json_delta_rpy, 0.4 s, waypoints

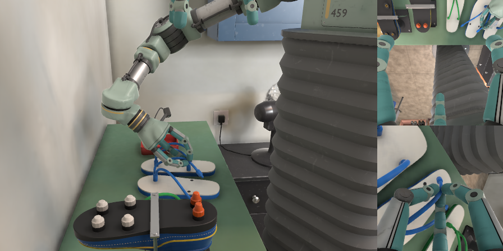R 332 -292 864, -58 46 -67, 27 89 37, 4, tips 0 -10 146, 9 6 146, -7 4 145. L 446 -81 1242, 0 0 -100, 0 -100 0, 142, tips 0 82 147, 71 -41 147, -71 -41 147. Base. Camera 774 336 1257, -55 -76 -36, -81 59 0

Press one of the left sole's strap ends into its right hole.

{"right": {"position": {"x": 5.8, "y": 1.9, "z": -16.5}, "rotation": {"roll": -2.3, "pitch": -3.4, "yaw": -2.7}, "grip": 0.00, "thumb": {"thumb_x": 0.0, "thumb_y": 6.6, "thumb_z": -3.2}, "index": {"index_x": -9.9, "index_y": -6.6, "index_z": -5.7}, "middle": {"middle_x": 8.9, "middle_y": -4.8, "middle_z": -5.0}}, "left": {"position": {"x": 0.2, "y": 0.3, "z": -0.1}}, "base": {"forward": 0.0, "left": -0.2, "turn_left": 0.0}}
